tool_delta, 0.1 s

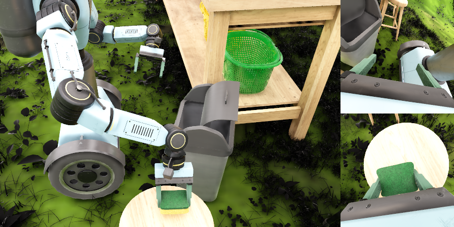R 20 860 586, 2 89 -45, -100 0 -5, 77. L -95 859 1298, -12 55 -83, -98 -19 2, 110. Camera 1360, 1 65 76, 100 -1 0

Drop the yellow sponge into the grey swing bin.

R498496459500500500499 L500500500
